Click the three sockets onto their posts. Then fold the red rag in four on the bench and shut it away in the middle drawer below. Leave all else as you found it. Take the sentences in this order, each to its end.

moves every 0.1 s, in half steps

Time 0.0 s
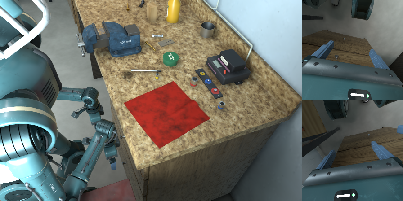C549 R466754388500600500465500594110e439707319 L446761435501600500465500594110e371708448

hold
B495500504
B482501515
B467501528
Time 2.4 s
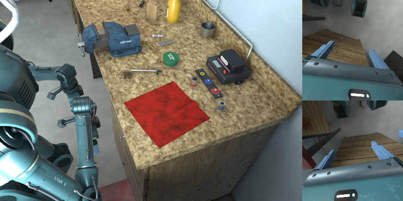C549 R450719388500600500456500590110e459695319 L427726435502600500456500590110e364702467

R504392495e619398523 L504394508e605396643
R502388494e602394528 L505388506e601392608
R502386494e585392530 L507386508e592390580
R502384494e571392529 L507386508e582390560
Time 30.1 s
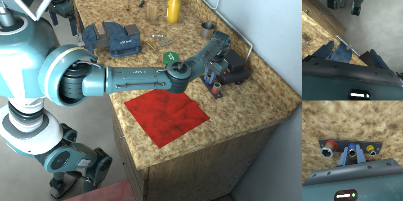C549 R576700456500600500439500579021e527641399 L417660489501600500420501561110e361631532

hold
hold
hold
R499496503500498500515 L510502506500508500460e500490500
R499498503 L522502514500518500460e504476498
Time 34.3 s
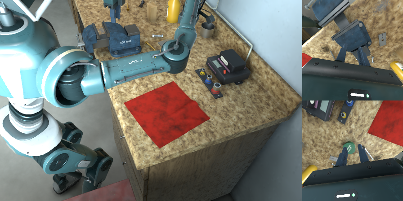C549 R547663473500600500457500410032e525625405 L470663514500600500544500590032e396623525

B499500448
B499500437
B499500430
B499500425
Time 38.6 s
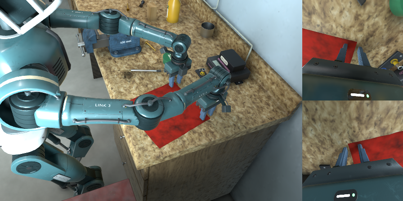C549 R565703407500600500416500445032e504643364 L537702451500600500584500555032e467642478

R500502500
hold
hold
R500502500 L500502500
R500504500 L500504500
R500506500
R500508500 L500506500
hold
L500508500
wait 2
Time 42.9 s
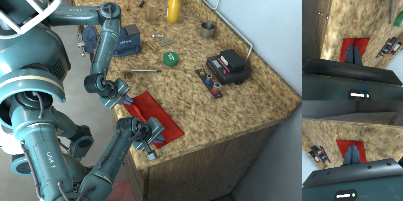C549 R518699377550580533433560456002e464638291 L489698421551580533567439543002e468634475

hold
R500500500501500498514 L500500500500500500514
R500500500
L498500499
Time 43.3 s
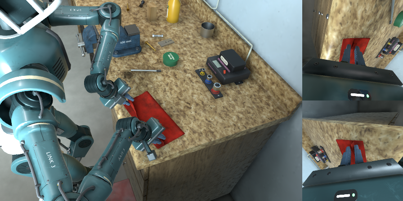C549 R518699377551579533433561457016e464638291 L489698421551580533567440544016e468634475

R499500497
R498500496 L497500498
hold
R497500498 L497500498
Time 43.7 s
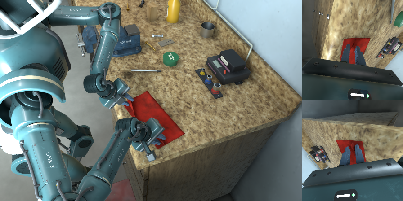C549 R518699376551579533433561457016e463638290 L488698421551580533567440544016e468634475

R495500497498500503500 L496498495498500503500
R491496495495500509500 L492496493495500509500
R485492489488500516500 L485492489488500516500
R475488483483500525500 L474488485483500525500
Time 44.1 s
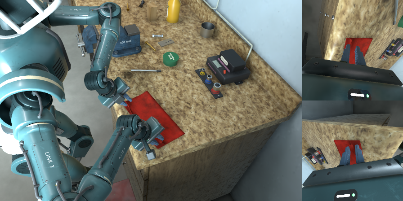C549 R516698375544585529429552453016e463638290 L486697419544585528571448547016e468635476

R471478481479500532500 L470478480479500532500
R472466484478502534500 L473466482478500534500
R477458496481506533500 L477456496478496531500
R480456507483512530520 L479448513480488528529
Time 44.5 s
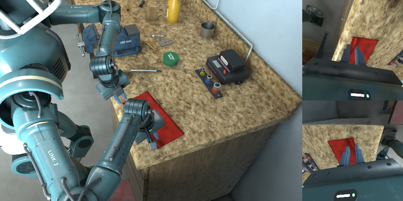C549 R510691372523596515418528450016e469637293 L480689417523596515579473554017e467636483

R482466531489528524500 L476450542482474520500
R483482557496546516500 L472456574487458511500
R482496575500560512500 L468462597490446506500
R481502581502566508500 L467464606491440504500
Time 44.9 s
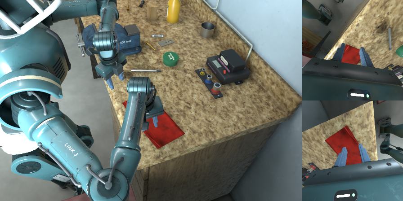C549 R506687384515599506403516480036e483640305 L474680432511599510560485578045e462635499

R482504584501566505500 L466464607491438504500
R482504584501566505500e563512596 L468466608493438505500e425422607
R479504585503568506500 L468466608494438503500e412414606
R478504582503568506500 L466462607492438502500e399446596
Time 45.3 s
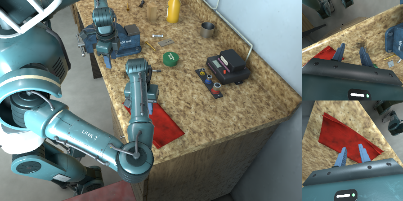C549 R502688402512599500405512527036e496643325 L467672455505600507521492597045e447625520

R480506583502566508500 L464464606491440504500
R481504586502566508500e530498596 L467464606491440504500
R479502585503566506500e523484592 L470466600494442503500
R479504580503566506500e516490585 L472470590494448503500
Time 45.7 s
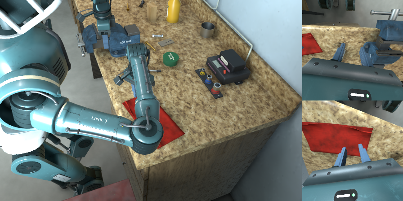C549 R498689419506600496427507568036e503644345 L461665476501600502479499598045e424623537

R483504566501554505500 L480480562495464504500
R488502549502540504500e504496553 L491488536499480502500
R493500528502522501500e503490527 L497496514500492500500
R499500511
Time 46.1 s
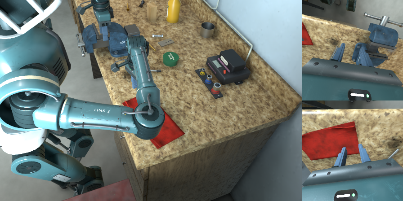C549 R496689428503600495446506584036e504643357 L459663483500600500466500594045e413623541

L500500500
hold
hold
hold
R496514502
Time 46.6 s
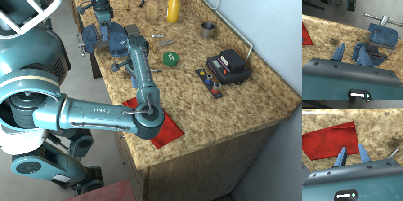C549 R496689428503600496445505584036e504643357 L459663483500600500466500594045e413623541

R495530504
R493544505500502500500
R494548506
R495544504
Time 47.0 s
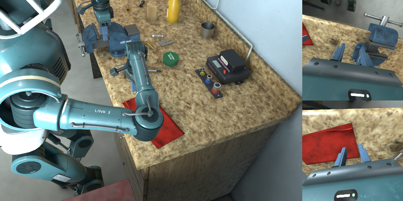C549 R495697429503600495446505584036e503647357 L459663483500600500466500594045e413623541

R498534503
R499524502
R500514500
R501508498
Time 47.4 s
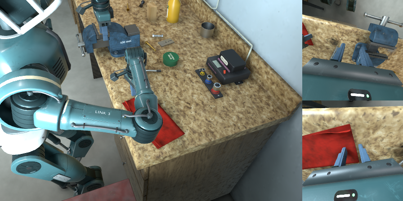C549 R494703429503600496446505584036e503650358 L459663483500600500466500594045e413623541

hold
R500500500
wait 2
R500502500
R500504500
R500508500
R500508500500500500493
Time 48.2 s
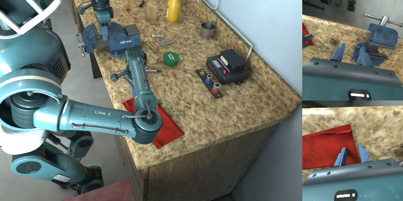C549 R495703429503600496446505584035e503650357 L459663483500600500466500594045e413623541

R502508497
R505506491498500499491
R507506488
R506506490500500500490
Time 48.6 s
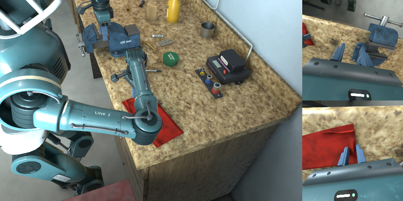C549 R495703429503600496446505584018e503650357 L459663483500600500466500594045e413623541

R506506490
R505508491499500502496
R505506491
R506506490498500499495
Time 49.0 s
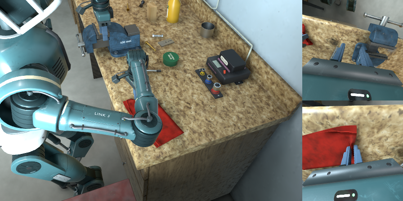C549 R496703427503600496446505584006e503650355 L459663483500600500466500594045e413623541

R506506490500500500495
R505506491
hold
R502508497
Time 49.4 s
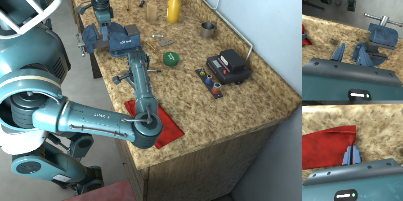C549 R497703426503600496446504584004e503650354 L459663483500600500466500594045e413623541

R502508497498500499490
hold
hold
R505486491502500504500
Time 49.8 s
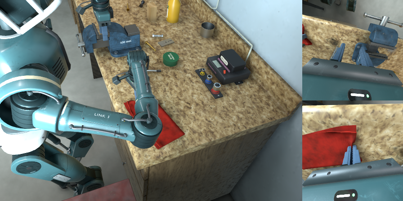C549 R497703426503600496446505584003e503650354 L459663483500600500466500594045e413623541

R511468481508500507500
R521444468514500508500
R526430455518500513500
R534426445523500516500
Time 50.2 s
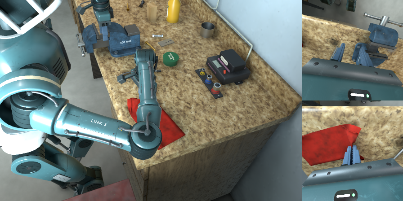C549 R501691419496600507446492584003e502647343 L459663483500600500466500594045e413623541

R538434439527500518500
R543446433529500519500
R545460429530500520500
R547482426532500521500
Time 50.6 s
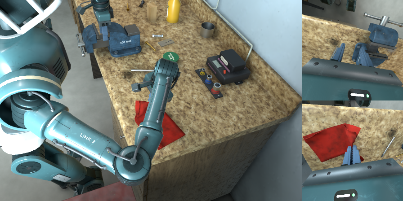C549 R510681405483595528449467579003e495645323 L459663483500600500466500594045e413623541

R547504426531500522500
R546526427530500520500
R544544431529500519500
R539562435520500514500e471514470
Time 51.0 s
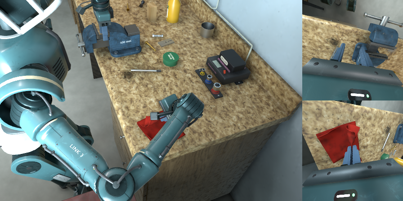C549 R520687390470583547456444570003e486648310 L459663483500600500466500594045e413623541

R536568445514500508500
R528560456507498504500
R521546468503498502500
R510526483502500501500
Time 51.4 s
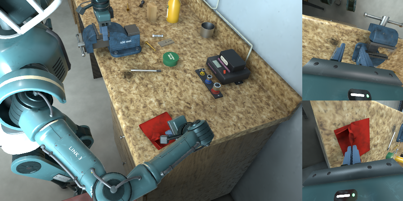C549 R525698381467580551457440567003e483651308 L459663483500600500466500594045e413623541

hold
hold
hold
R500500500500500500515
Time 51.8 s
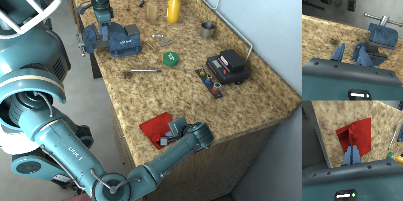C549 R525698381468580551457440567003e483651308 L459663483500600500466500594045e413623541

R501500498
hold
R502500497
hold
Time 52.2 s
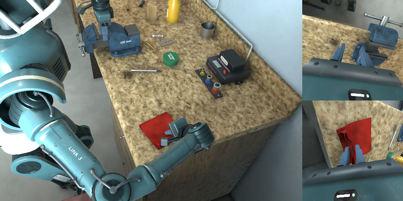C549 R526698380468580551457440567018e483651308 L459663483500600500466500594045e413623541

R504500498
R505498496497500498500
R507496492490500494500
R510492483482500487500
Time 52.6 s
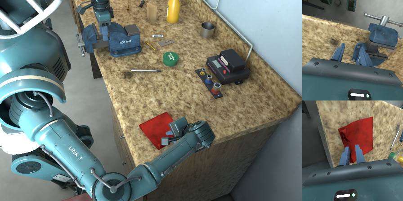C549 R527698379470583547455444570018e483650308 L459663483500600500466500594045e413623541

R517486475475500483500
R519478471471500481500
R517468475470500480500
R509460484468500479500
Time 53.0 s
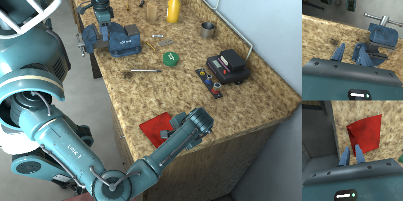C549 R530693374482594529449466579018e484646308 L459663483500600500466500594045e413623541

R501456498470500480536
R487468527474500485500
R474482554479500488500
R462498578483500490500e534500545
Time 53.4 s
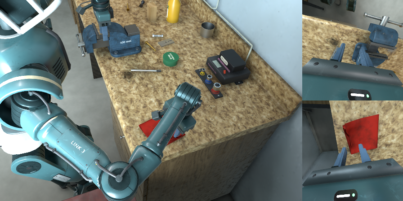C549 R527687381493599512446486583041e488644312 L459663483500600500466500594045e413623541

R457506588485500489500e536504553
R455508591487500490500e539504564
R455508587488500493500
R466506568491500495500
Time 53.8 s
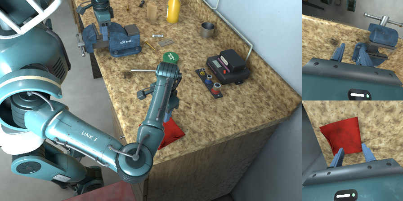C549 R517689399499600502446498584054e496644325 L459663483500600500466500594045e413623541

R476504546493500496500
R488502521
hold
R500500500
hold
